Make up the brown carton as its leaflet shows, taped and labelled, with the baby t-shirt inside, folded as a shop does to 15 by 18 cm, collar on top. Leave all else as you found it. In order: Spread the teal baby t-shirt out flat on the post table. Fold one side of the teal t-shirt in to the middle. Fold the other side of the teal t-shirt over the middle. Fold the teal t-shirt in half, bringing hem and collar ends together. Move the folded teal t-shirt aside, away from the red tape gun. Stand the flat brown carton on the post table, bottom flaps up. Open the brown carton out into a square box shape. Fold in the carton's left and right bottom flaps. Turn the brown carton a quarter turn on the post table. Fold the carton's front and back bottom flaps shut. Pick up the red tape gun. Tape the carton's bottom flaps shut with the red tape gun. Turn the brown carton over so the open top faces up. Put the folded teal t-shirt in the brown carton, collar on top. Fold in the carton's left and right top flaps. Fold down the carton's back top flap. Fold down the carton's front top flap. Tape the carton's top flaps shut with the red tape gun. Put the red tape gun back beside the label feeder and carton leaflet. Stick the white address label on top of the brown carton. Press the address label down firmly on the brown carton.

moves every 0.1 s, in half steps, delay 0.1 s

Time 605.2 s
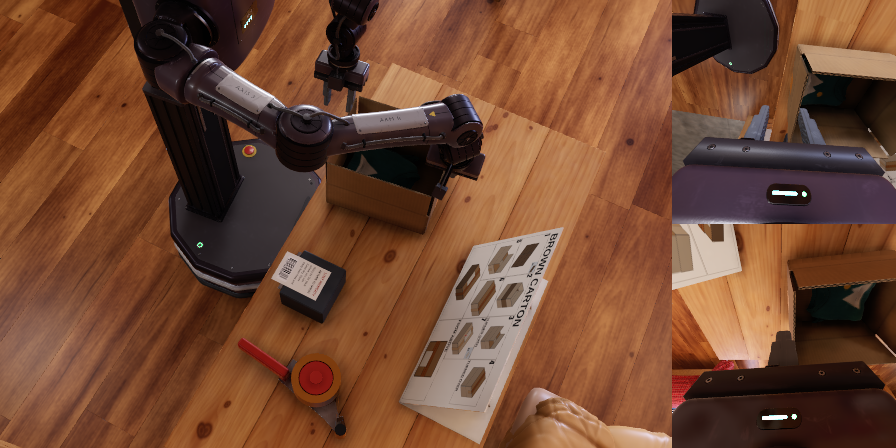C565 R569850445508597524406500534000e490767417 L505851488493598481594500465042e543768564

R499514503 L498512501
R496520501 L498518501500500500497
R496524499 L500522500
R494526500 L500524500499500498497
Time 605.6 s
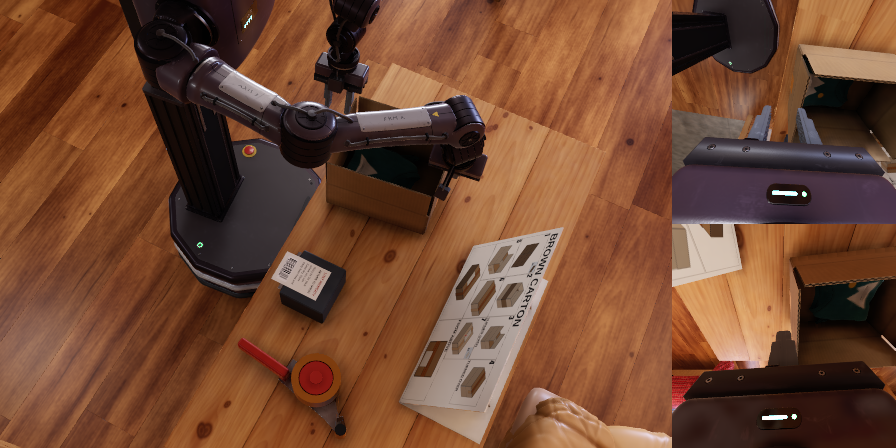C565 R569854445509597524406500534000e491769418 L505855488492598480594500465036e543771565

R494526502 L500524500
R494522502 L498522501500500500497
R494516502 L498526501
R494510500 L500526500503500503497
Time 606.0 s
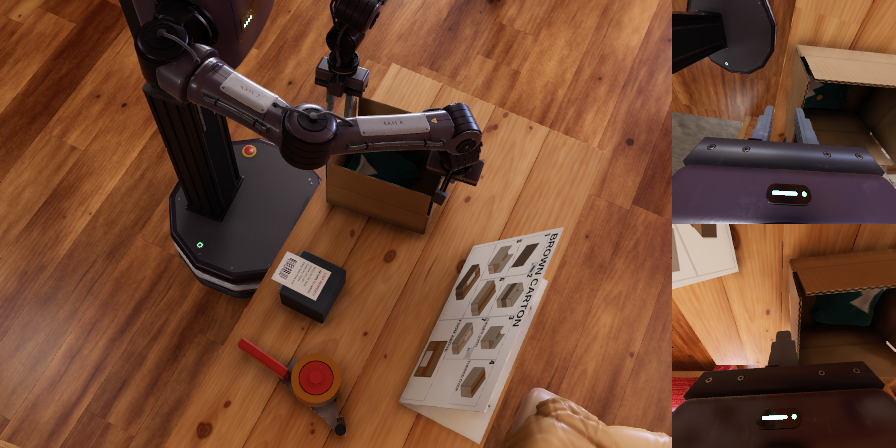C565 R569860446509597524406500534000e491772419 L506857488495598479594498466030e543772565

R490506501 L504526499
R485502505 L509526497504500505497
R479500507 L514516491
R474496509 L518498492499500503497
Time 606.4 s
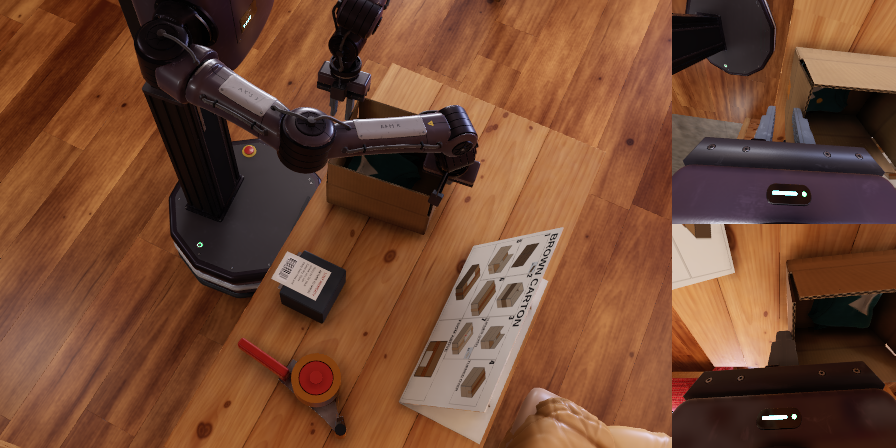C565 R567861446509597524406500535000e489773416 L508861487494598481594499465024e543774564

R468498511 L523496492
R469498513 L523498492500500500497
R470500512 L524498490
R472502512 L526500489497498499497
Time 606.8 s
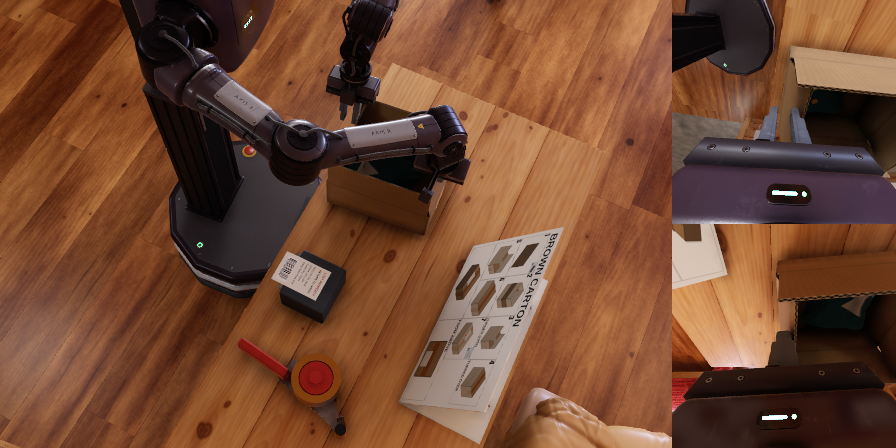C565 R561861448509597524406501535000e485773411 L513861485492598481594501465017e543774565

R473506514 L526504489e499496498
R473508514 L524506490499500498497e502492493
R471510514e493504492 L524506490e500498494
R473514514e494506496 L524510490497500497497
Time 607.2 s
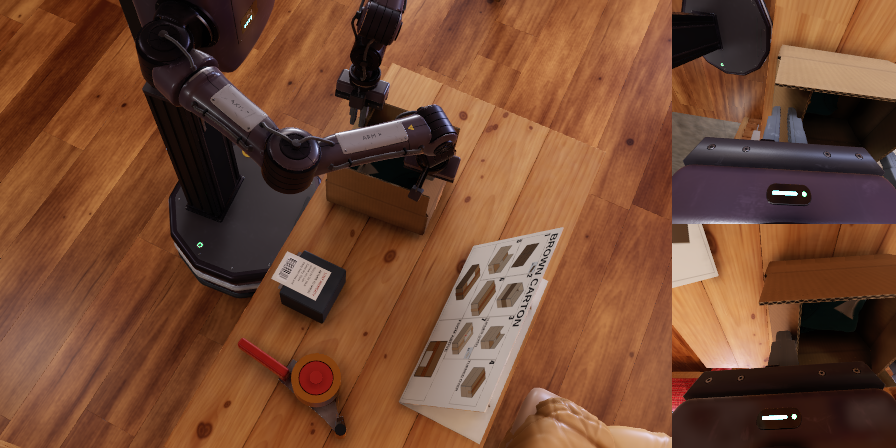C565 R556863450510597523406501535000e482774407 L518863484492598481594501465010e543773564

R475514513e492508496 L520512491
R476516510e495510498 L518514492499500498497
R480518509 L516516492
R480520509 L515518495
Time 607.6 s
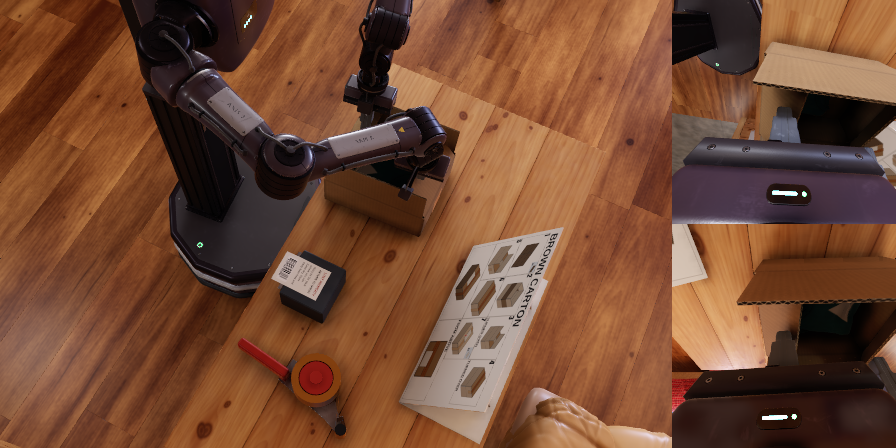C565 R552866451510597524406501535000e481776406 L522866482493598481594500465000e543774563

R482522508 L513520495
R483522506 L512522498
R485522505 L510522499
R486524503 L508522499
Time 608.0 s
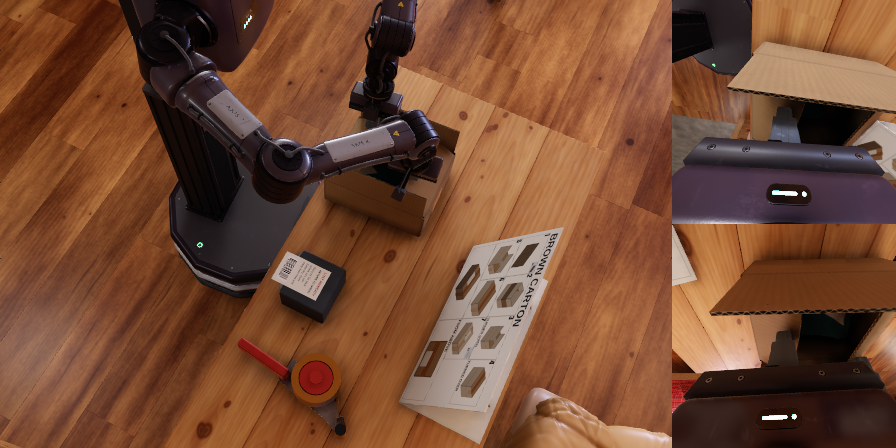C565 R549870453509597524406500534000e479778405 L525870480493598480594500465000e543776562

R488526502 L506522500
R492528501 L503522503
R494530500 L501522504
R496530499 L501522504
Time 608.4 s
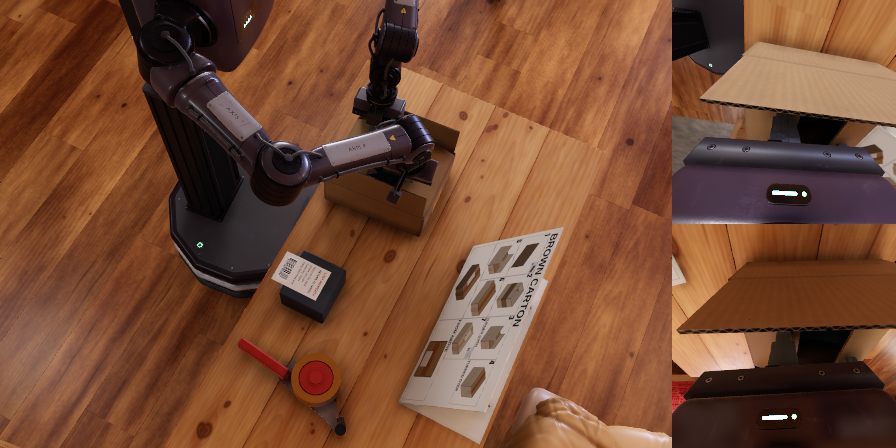C565 R547875454509597525406500534000e479781405 L527874480493598480594500466000e542779561

R496528499 L501520502
R497522497 L499516503
R499518496 L498510505
L498506505
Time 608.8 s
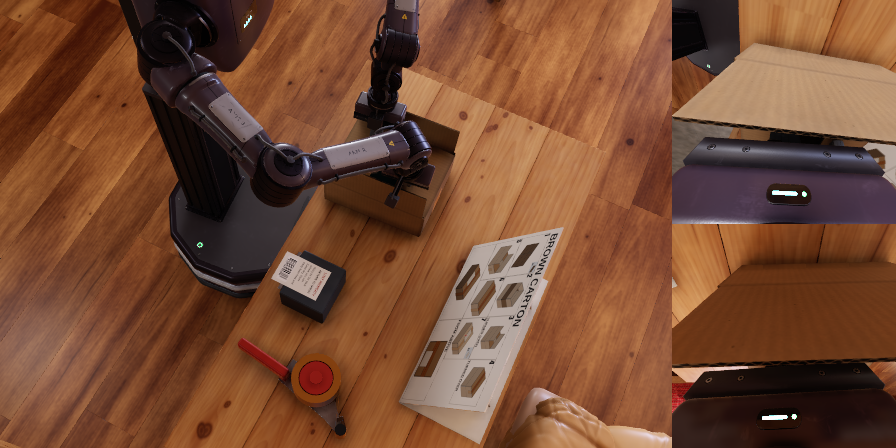C565 R547880454509597525406500534000e479783406 L528878479493598480594499466000e542780561

R497504499
hold
hold
L499500504501500502513
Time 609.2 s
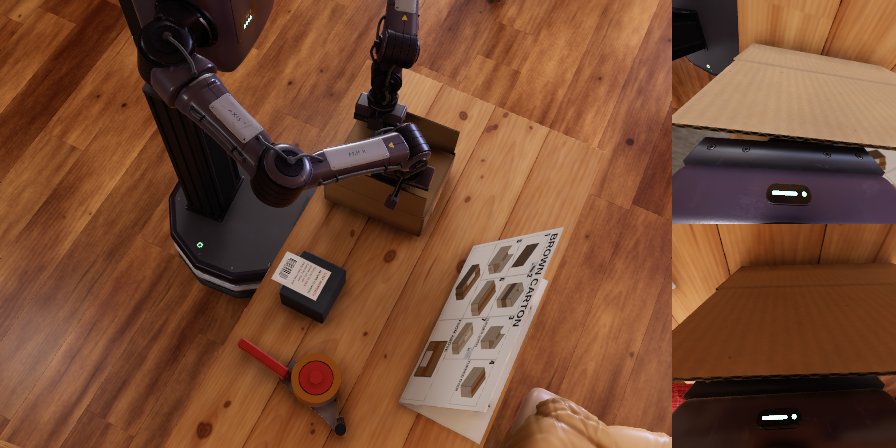C565 R547880454509597524406500534000e479783406 L528878479493598480594499466000e542780561

L501500504501500502526
L507500502502500499500
L512500498501502497538
L515500495
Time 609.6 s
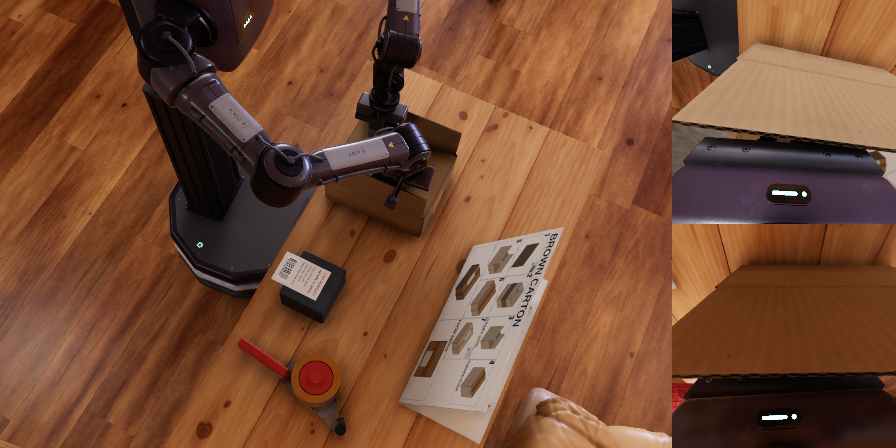C565 R547880454509597524406500535000e479783406 L529878479493598481594500465029e542780560

L517500494500502500522
L519498493500504500500
L519498493500504500513
L521498493
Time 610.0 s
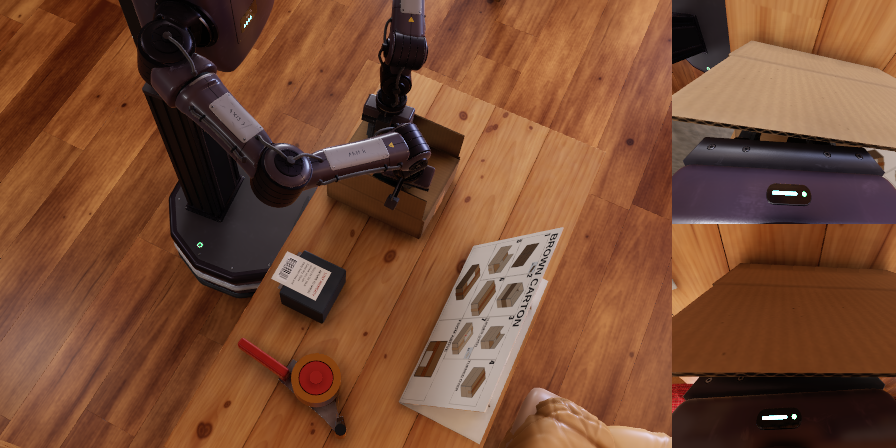C565 R547880454509597524406500534000e479783406 L533878478492598481593500463064e542780559

L518500496500502500513
L520500495499504498500
L516502497502504499512
L516500497
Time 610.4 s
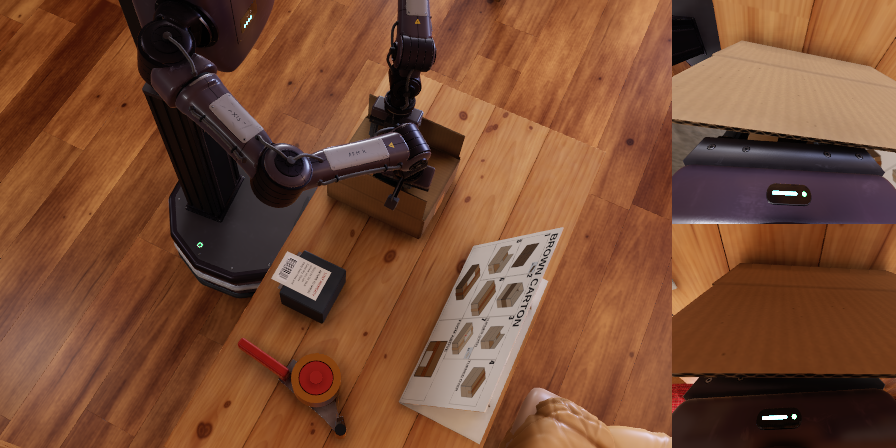C565 R547880454509597524406500534000e479783406 L537878476491598481592501461084e542779558

L510500499499502498510
L508500499
L503502501
L503504501e500496489
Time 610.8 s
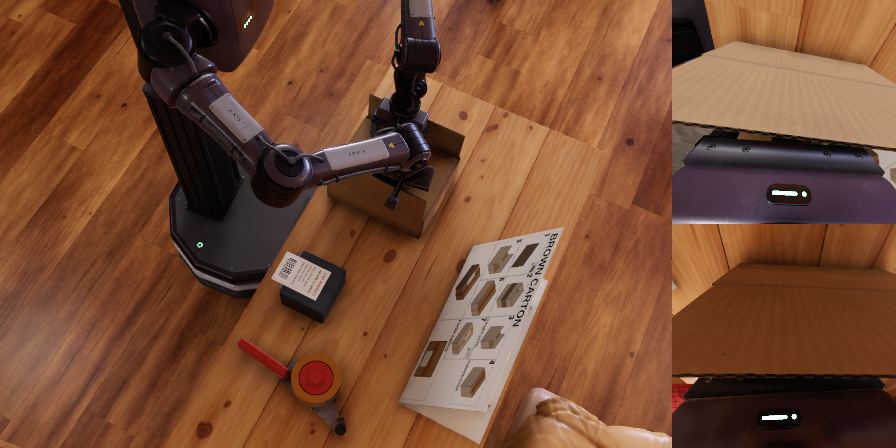C565 R547880454509597524406500534000e479783406 L539878476491598482592501460100e542779556

L501508502
L501510502
L499510503
L499508503
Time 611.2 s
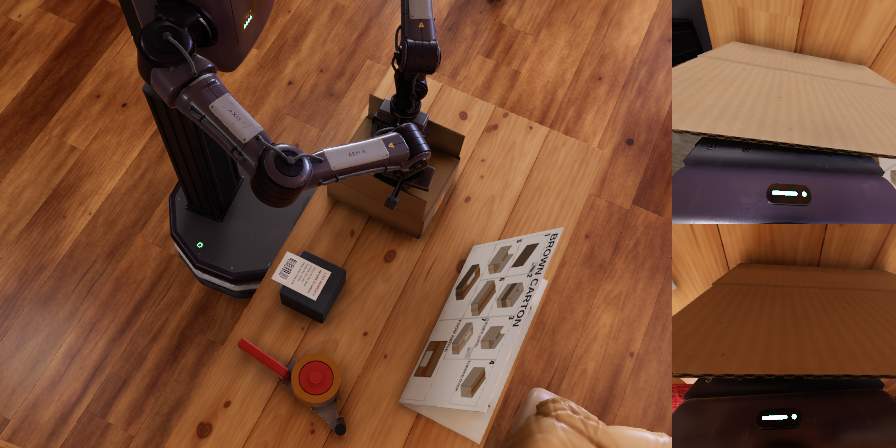C565 R547880454509597524406500534000e479783406 L539879476491598481592501460100e542779555

R498498501 L499506503
R497488499
R497474499500502500500
R497458497
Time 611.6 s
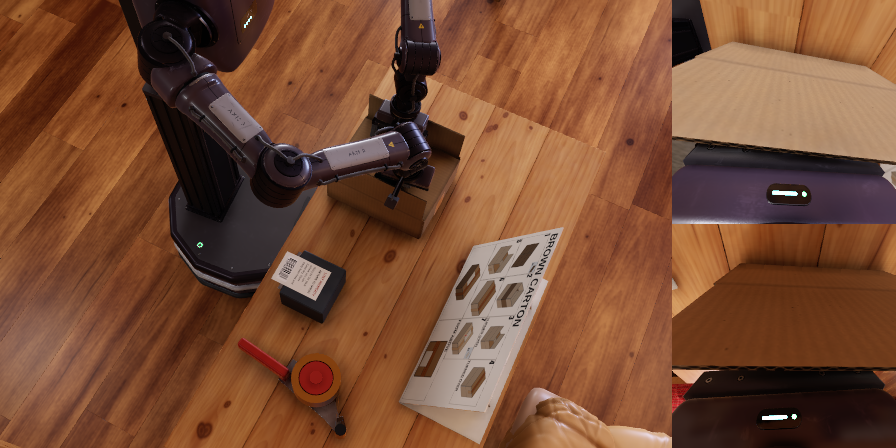C565 R546878453509597524406500535000e479782405 L539880476491598481592501460100e542779555

R497446497500502500500
R497438497500504500500e498464488
R495436493500504500500e495464487
R495436491500504500500
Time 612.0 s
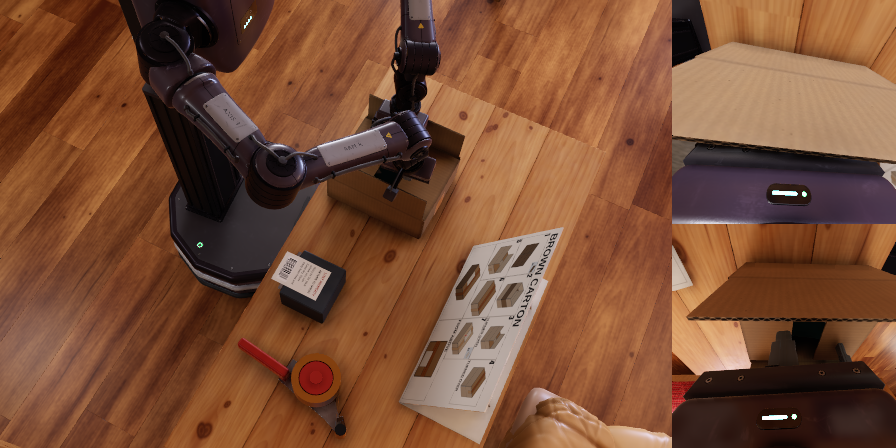C565 R546865452510597524407500537000e477775402 L539880476491598481592501460100e542779555

R495442493500504500500
R495452493500504500500
R492462490500504500500
R489476487502502499500
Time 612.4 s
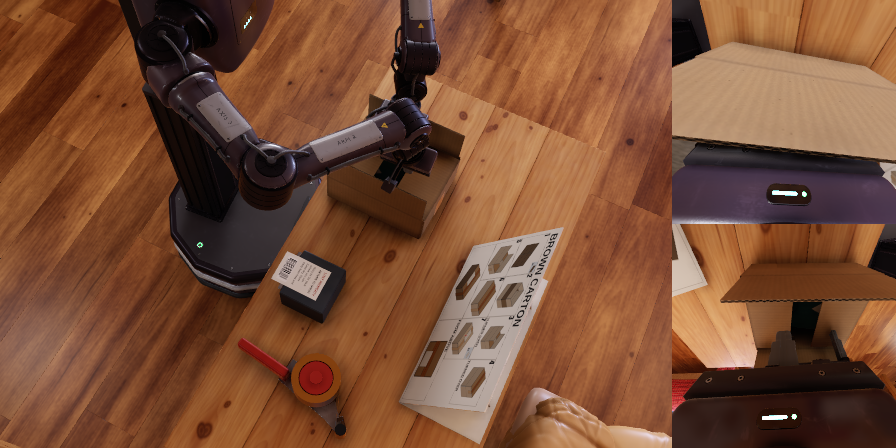C565 R545855450511597523408501540000e474771399 L539880476491598481592501460100e542779555

R486484484506502498500
R481488475508500497500
R474490469509500497500
R470490464511500496500
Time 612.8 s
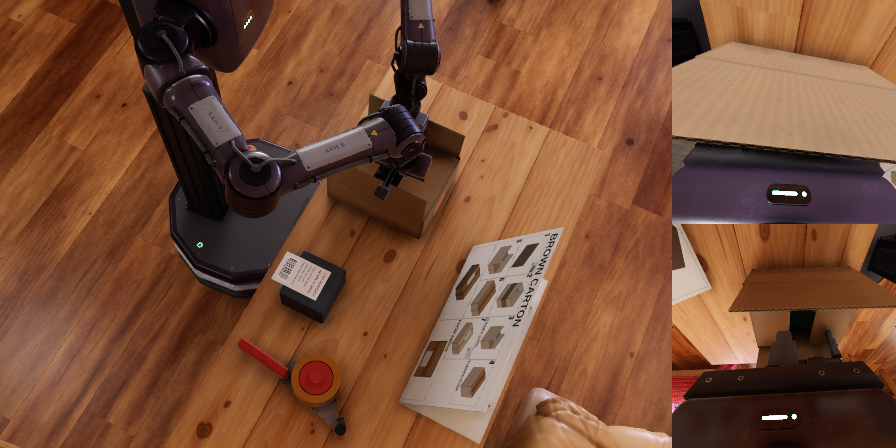C565 R541852444513595529409500541000e466771393 L539880476491598481592501460100e542779555

R468492462511500496500
R471494466509500495500
R475494471507500495500
R480494479506500498500
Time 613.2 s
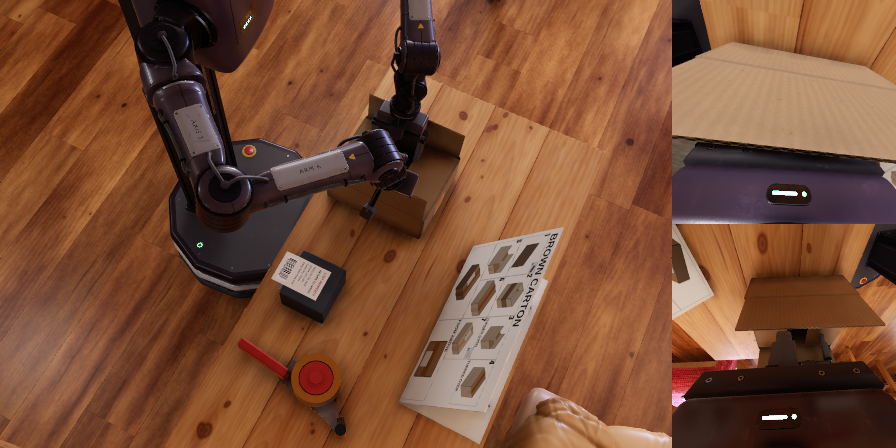C565 R535850436516592535409500541000e455771388 L539880476491598482592501460100e542779555

R487496486504500499500
hold
hold
hold
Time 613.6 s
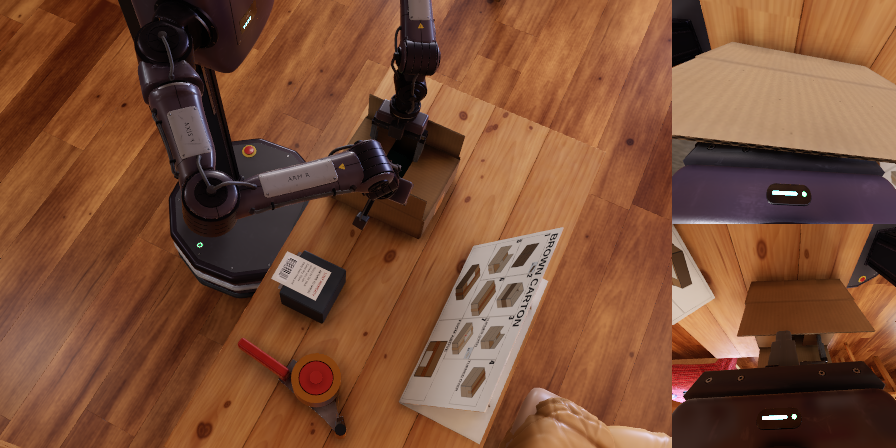C565 R533850434517591537409500541000e452771386 L539880476491598482592501460100e542779555

hold
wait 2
R496504501
R494510502502502499500
R493520505504504499500
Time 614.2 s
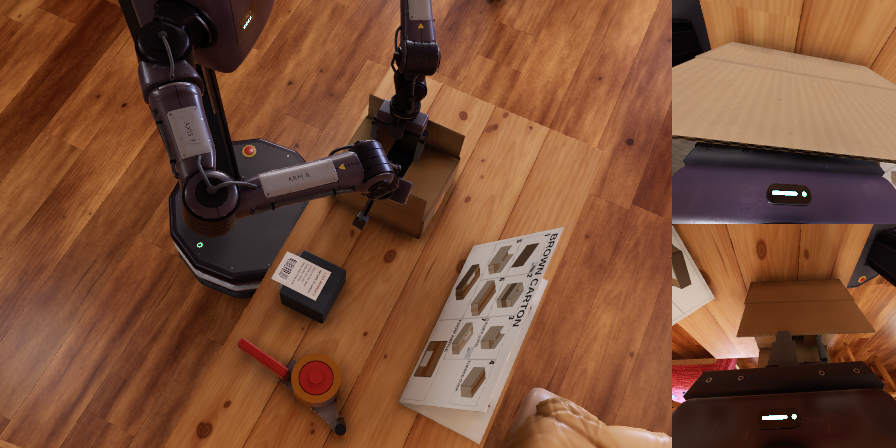C565 R533851434517591537409500541000e451772386 L539880476491598482592501460100e542779555

R493526505504504499500
R492530503503506497500
R491530503505506496500e489510498
R491526505506506498500
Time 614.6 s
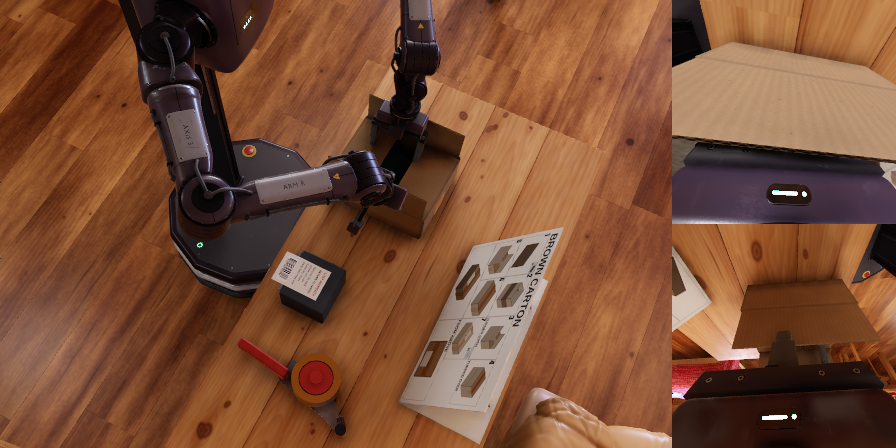C565 R531858435520590540411500545000e448775386 L539880476491598482592501460100e542779555

R493522505504504499500
R498514505503504497500
R501508508
R505502513504500499500
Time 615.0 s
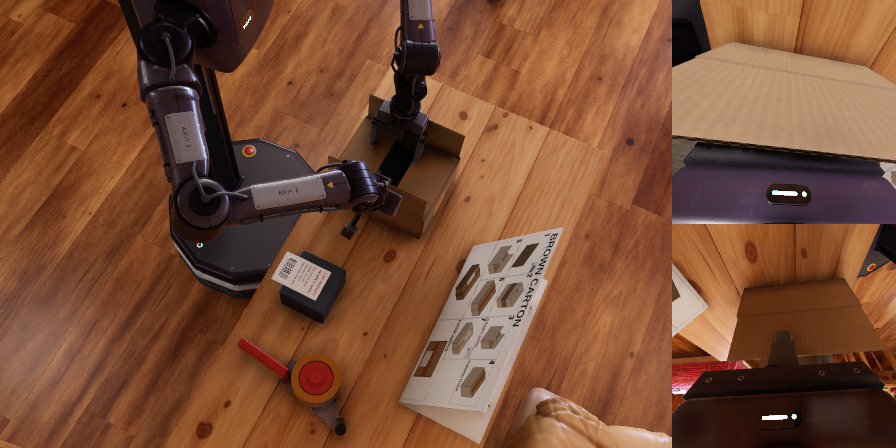C565 R530861435523588542412500547000e447776385 L539880476491598482592501460100e542779555

R509500520
R511500526502500499500
R512500528501500497500
R512500528
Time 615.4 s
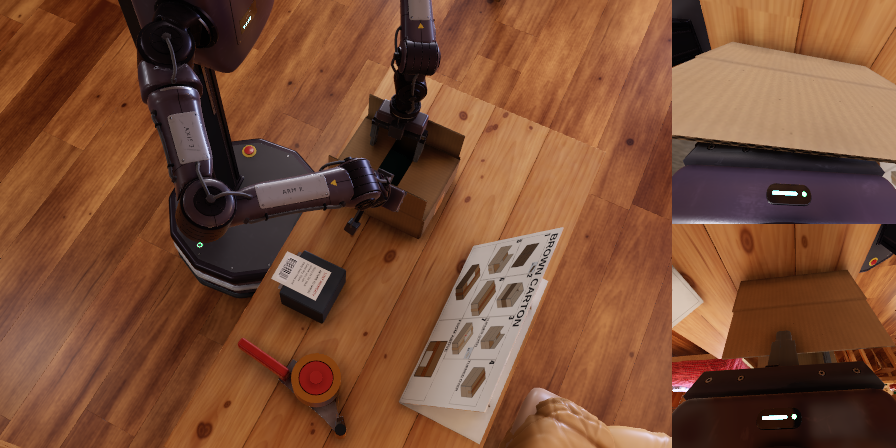C565 R533862440523587543412500547000e449778386 L539880476491598482592501460100e542779555

R511502526502500499500
R512504523
R510506524
R510508524
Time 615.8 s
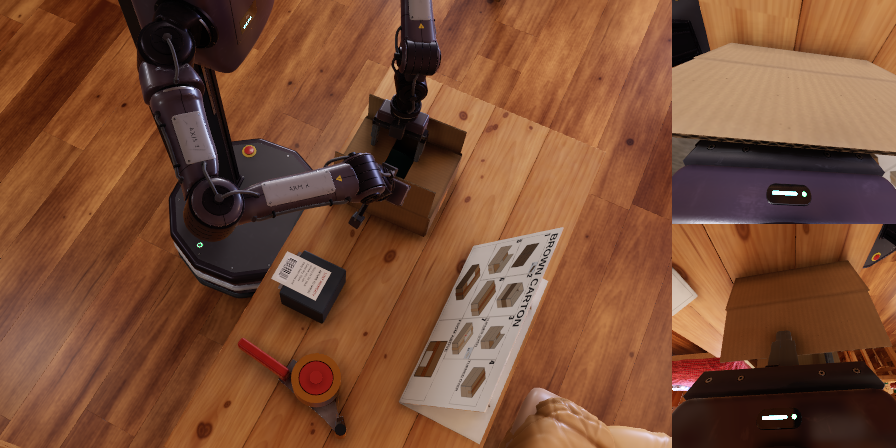C565 R535863444523587544412500547000e452779388 L540880476492598482592500460099e542779555

R509512525
R509514525
R508514523
R507514521
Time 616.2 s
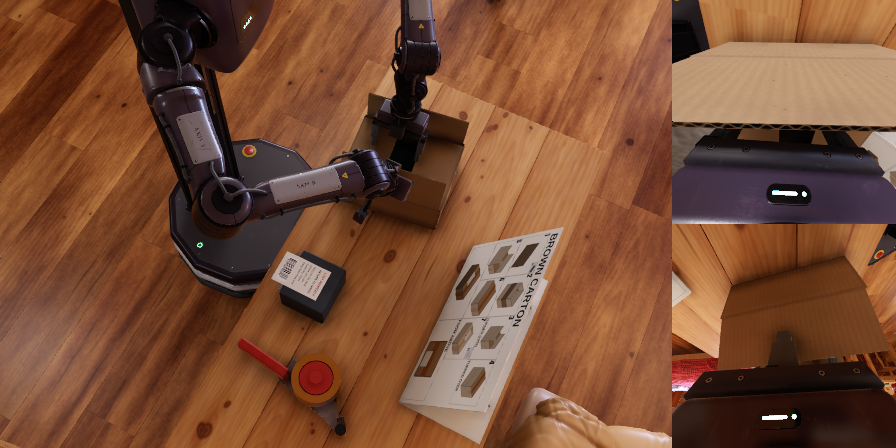C565 R537866448523587544412500547000e456781390 L540880476492598482592500460100e542779555

R507514519
R505516520
R505516520
R504516518
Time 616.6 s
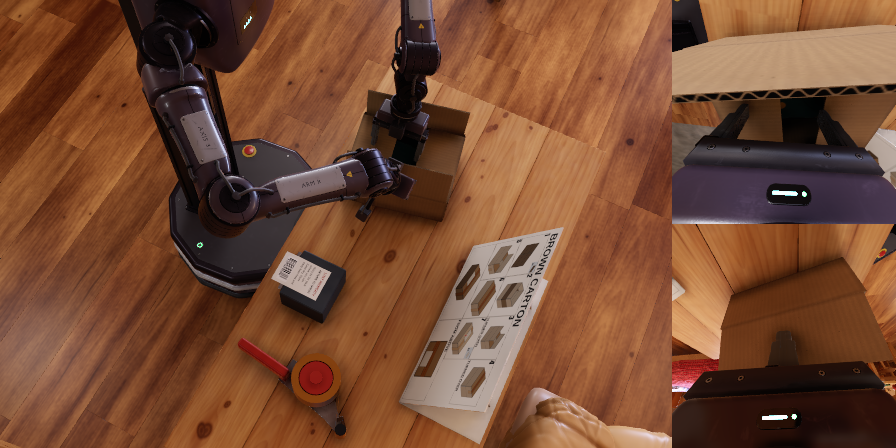C565 R539869450523587544412500547000e458783391 L540880476492598482592500460100e542779555

R503516516
R503516514
R502516512
R502514512
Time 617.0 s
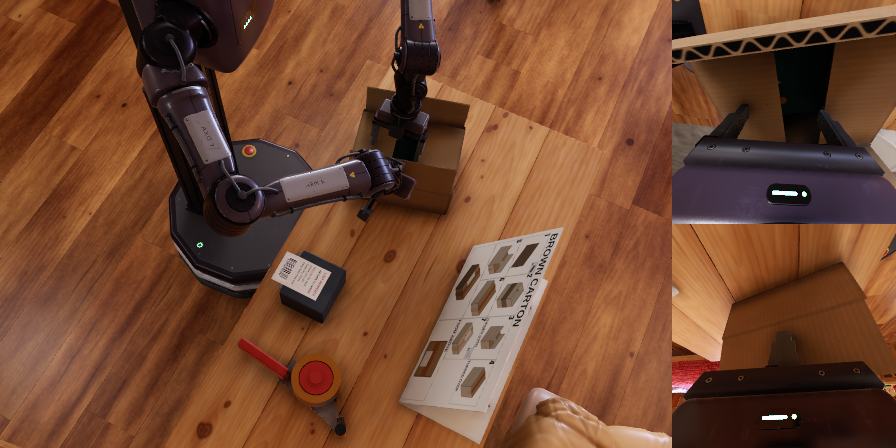C565 R540873451523587544412500547000e459785392 L540880476492598482592501460100e542779555

R500512511e511502507
R500512511
R501512510
R500508511
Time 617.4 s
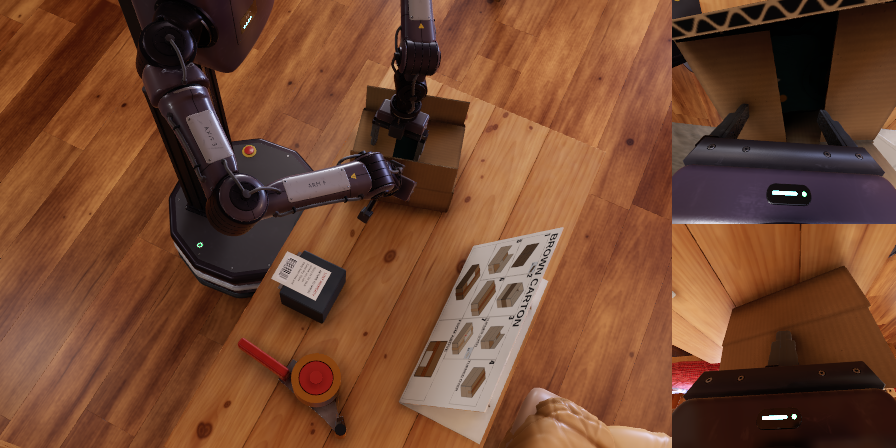C565 R540876452523587544412500547000e461786393 L540880476492598482592500460100e542779555

R499504509
hold
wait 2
L498502501
L500502500500498500503
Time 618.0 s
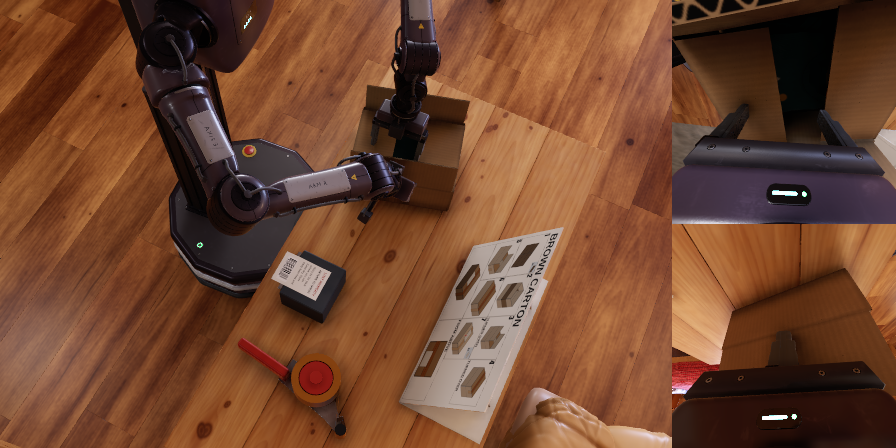C565 R540877452523587544412500547000e461786393 L540880476492598482592501460100e542779555

L504502499500496500500
L509502497500496500504
L514502497499494498500
L515502499499492498500
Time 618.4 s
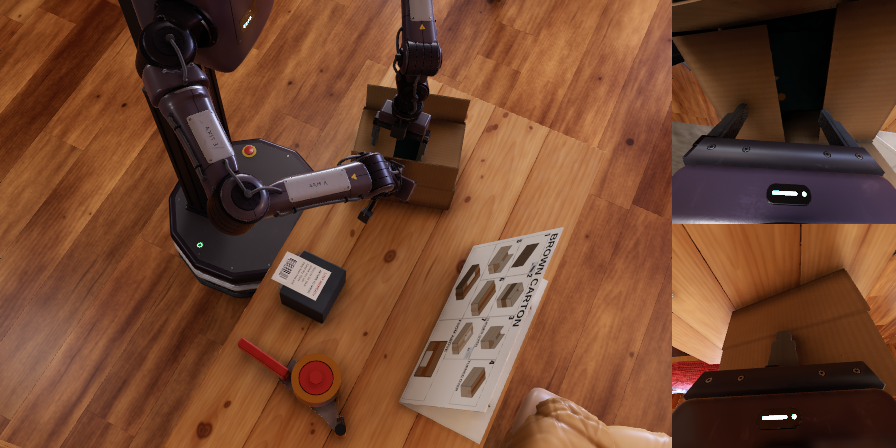C565 R540876453524587544412500547000e461786393 L541880475492598483593501462103e542779554

L513502502499492498500
R499500503 L511504502501492497503
L512504504502492499500
L511504507502492499500
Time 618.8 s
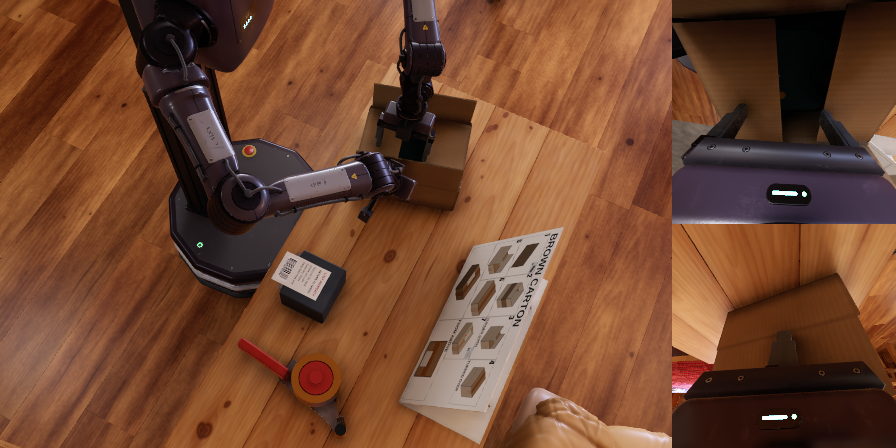C565 R540877453524587544412500547000e461786394 L544880475493598483594501467105e542779554

L508504510
L503504514501494497500
L502504518501494497500
L503506522502496499500
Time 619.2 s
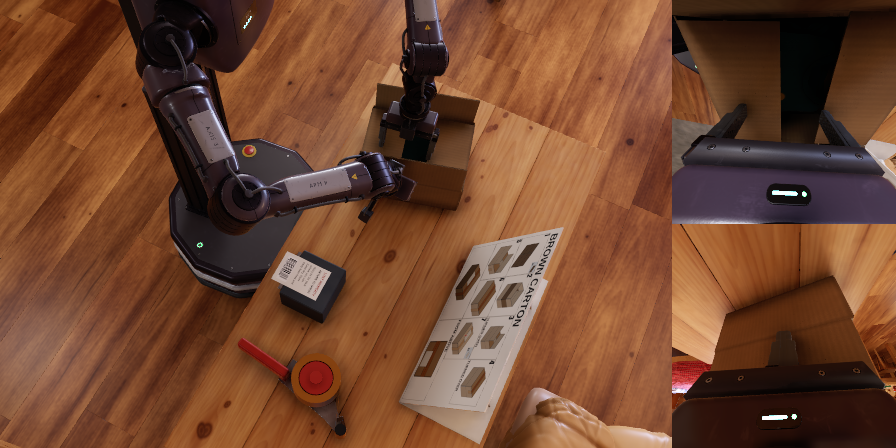C565 R540877453523587544412500547000e461786394 L546880476494598484596501471105e542779554

L502506525502496499500
L500506525502496499500
L501506527502496499500
L501506527502496499500
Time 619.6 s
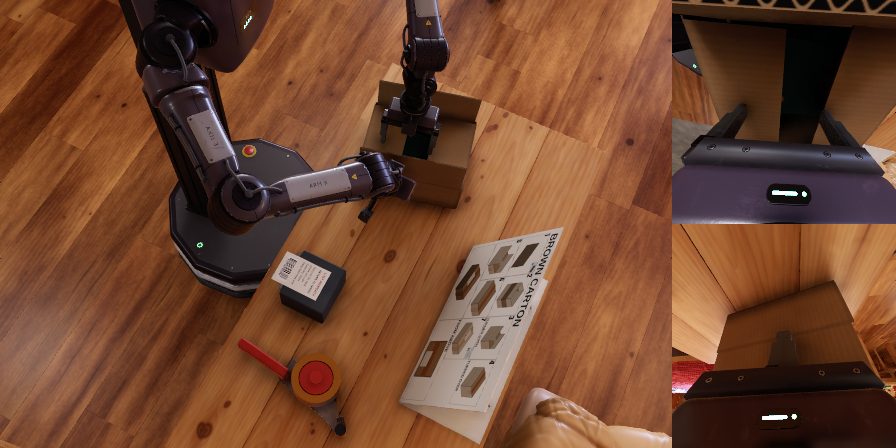C565 R540877453523587544412500547000e461786394 L547880480495599484597501475106e542779559

L501506527502496499500
L501506527502496499500
L500506525
L500508525502498499500
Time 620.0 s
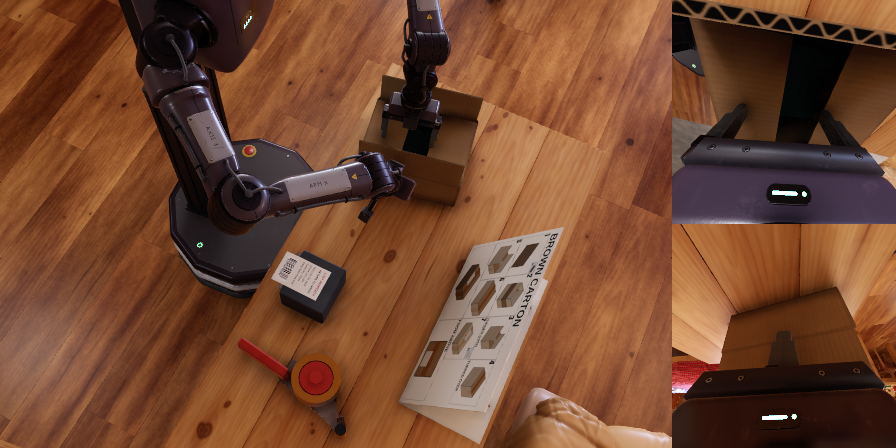C565 R540877453523587544412500547000e461786394 L548880484496599484598501478106e542779561

L499508522502498499500
L498506520502498499500
L499506515
L498506513
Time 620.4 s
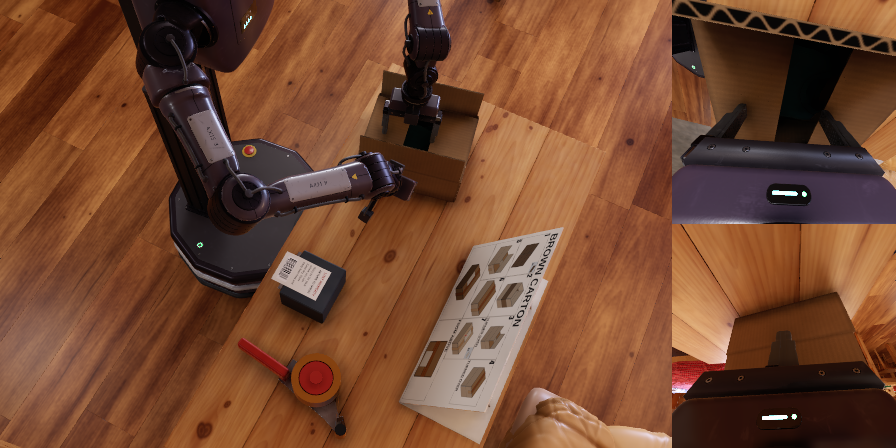C565 R540877453523587544412500547000e461786394 L548880487496599485598500480106e542779565

hold
L496506508502500499500
hold
hold
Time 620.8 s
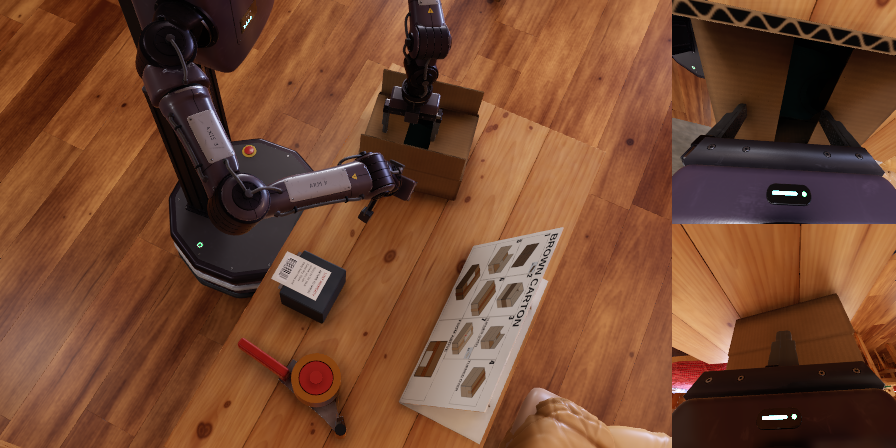C565 R540877453523587544412500547000e461786394 L548881488496599485598500480106e542779565

R499496503
R499492503499498498500
R500488500497496499500
R502486499497494499500
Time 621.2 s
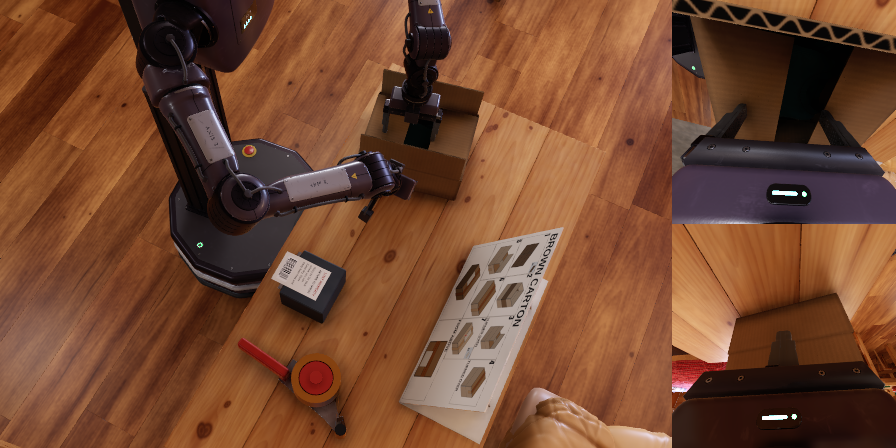C565 R540875453523587544411501546000e461785393 L548881488497599485598500480106e542779565

R503482501499492498500
R503480501499492496500
R503476501497492497500
R502474499497490497500
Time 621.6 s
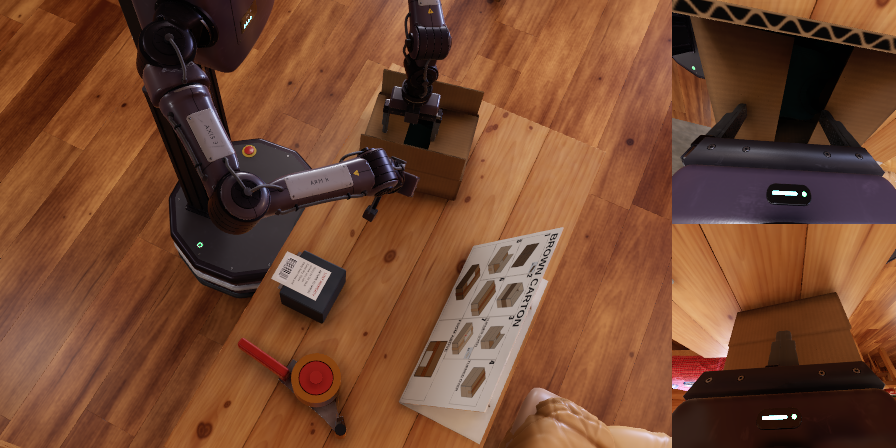C565 R541871452523587544409503541000e461783393 L548881488497599485598500480106e542779565

R503474501498488494500
R504474501496486495500
R504472499496486495500
R504474501496486495500
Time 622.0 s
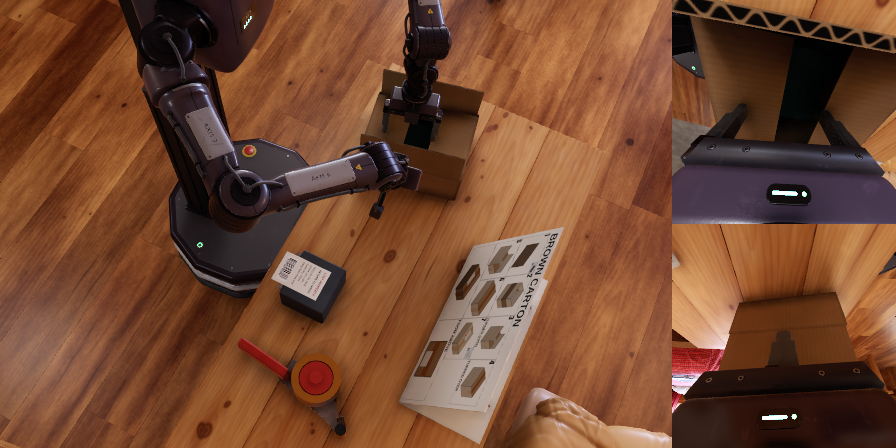C565 R542866452522587544405508531000e462780393 L548881488497599485598500480106e542779565

R503476501496486495500
R503478501496486495500
R504478501496486495500
R503482501496484495500
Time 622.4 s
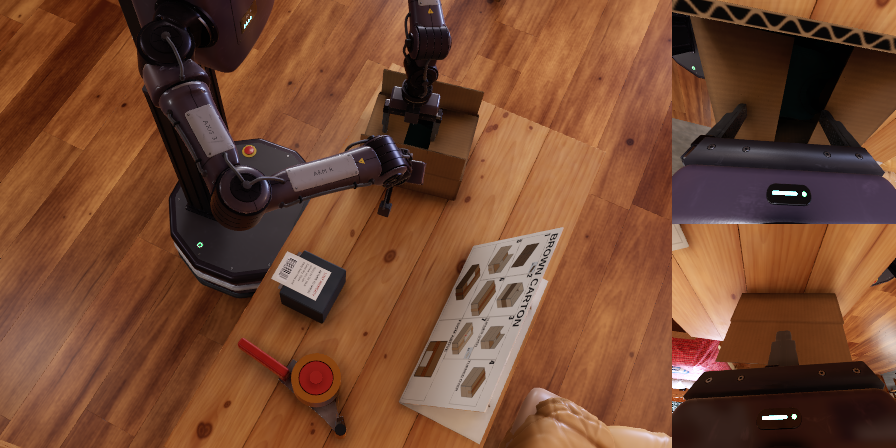C565 R543861452520587544403512520000e463777393 L548881488497599485598500480106e542779565

R503486501496484495500
R503488501496484495500
R503488503495480493500
R504488505495476491500e515482507
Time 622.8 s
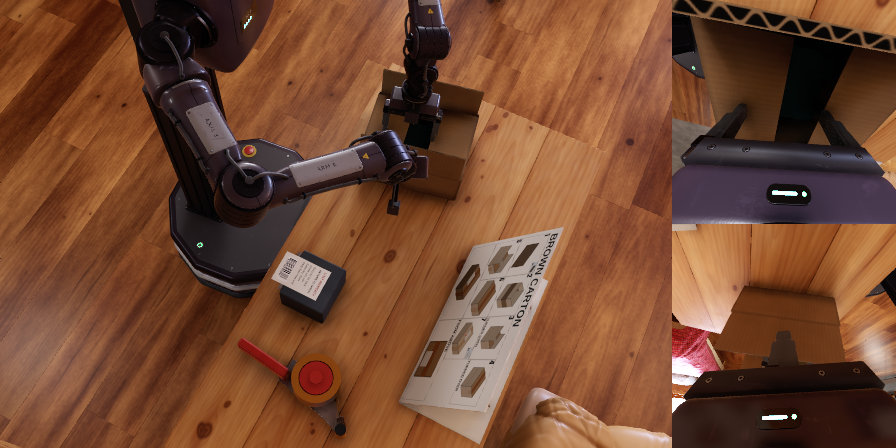C565 R544858452518588544402517507000e465775393 L548881488497599485598500480106e542779565

R505488507495474491500
R505488507493474492500
R505488509492472490500
R507488508492470488500
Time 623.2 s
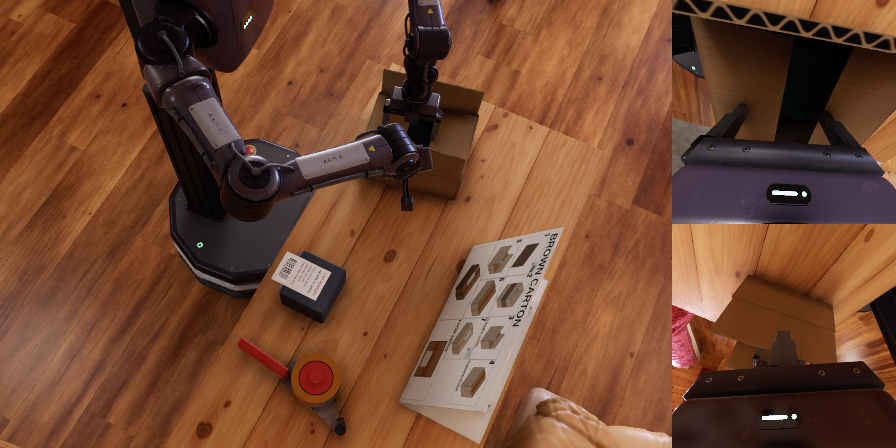C565 R545856453515589543404524486000e468771395 L548881488497599485598500480106e542779565

R505490509492468488500
R506490511492466488500
R508488510492466488500
R508488510492466488500
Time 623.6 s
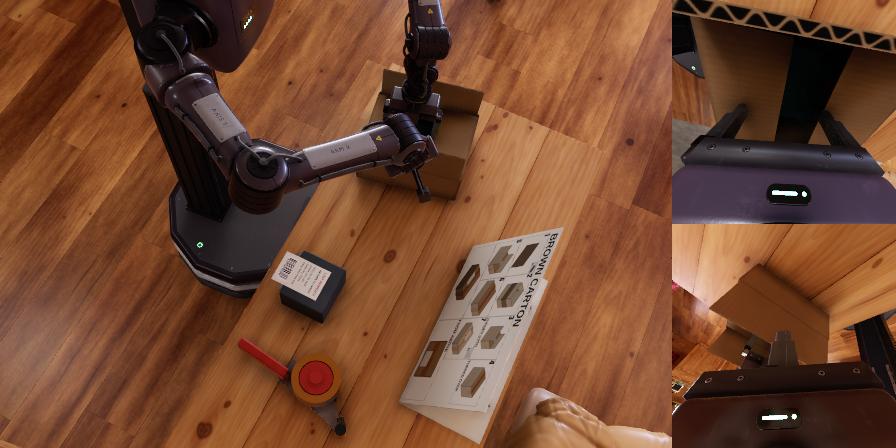C565 R547854454513590541413530460000e472768397 L548881488497599485598500480106e542779565

R508490510492466488500
R508492512492466488500
R508492512492466488500
R506492511492466488500
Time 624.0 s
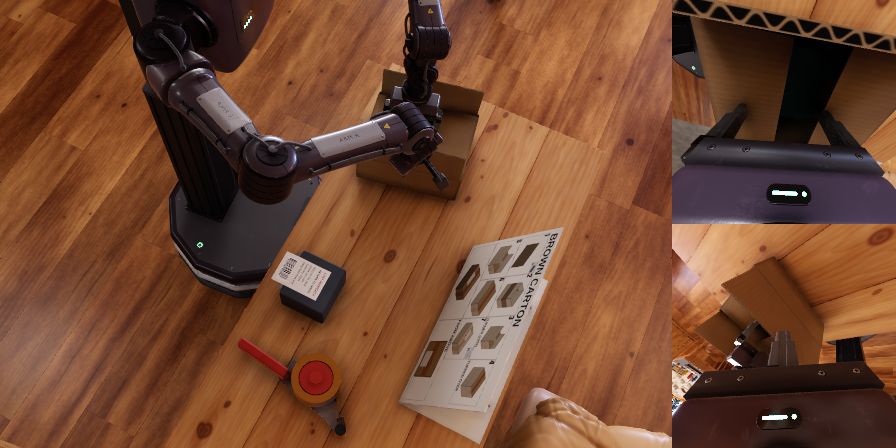C565 R549852456510592539430534437000e476765400 L548881488497599485598500480106e542779565

R508490510492468488500
R506492513494470489500
R506494513494472489500e519480517
R508494510492472490500e519480519
